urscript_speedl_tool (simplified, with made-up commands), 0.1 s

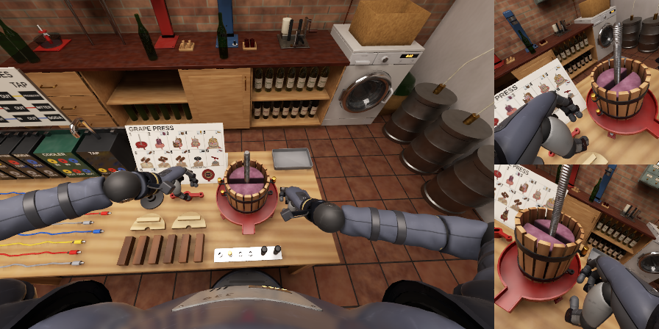R 126 642 266, -26 96 1, -12 -5 99, 14, tips 17 26 106, 17 67 108, 7 43 74, -10 40 66, -21 39 60. L -189 564 290, 30 95 -7, -23 0 -97, 33, tips 15 -22 125, 23 -70 125, 7 -71 125, -10 -40 66, -22 -39 60. Base. Head 0 55. Camera 831, 0 82 57, 100 0 0

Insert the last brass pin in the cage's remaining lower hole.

right: speedl(in_tool([0.152, -0.134, 0.122, 0.01, 0.20, 0.02]), a=5)
right: rq_move(218)
right: set_thumb([0.000, 0.000, 0.000])
right: set_index([0.000, 0.000, 0.000])
right: set_middle([0.000, 0.000, 0.000])
right: set_ring([0.000, 0.000, 0.000])
right: set_little([0.000, 0.000, 0.000])
left: speedl(in_tool([0.000, 0.000, 0.000, 0.00, 0.00, 0.00]), a=5)
left: rq_move(172)
left: set_thumb([0.000, 0.000, 0.000])
left: set_index([0.000, 0.000, 0.000])
left: set_middle([0.000, 0.000, 0.000])
left: set_ring([0.000, 0.000, 0.000])
left: set_little([0.000, 0.000, 0.000])
set_base([0.000, 0.000, 0.00])
set_head([0.00, 0.00])
